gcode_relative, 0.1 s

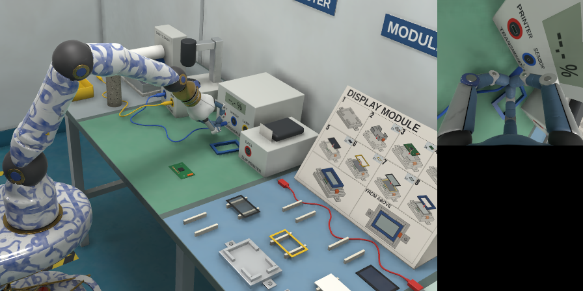R 650 -9 47, 65 3 -76, 42 -85 33, 2, tips 0 -10 133, 6 3 131, -9 6 133. Base. Camera -131 -1221 847, 47 72 -52, 86 -51 6

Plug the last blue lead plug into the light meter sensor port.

G91 G1 X4.2 Y0.7 Z-0.2 A0.1 B0.2 C0.0 S0.0
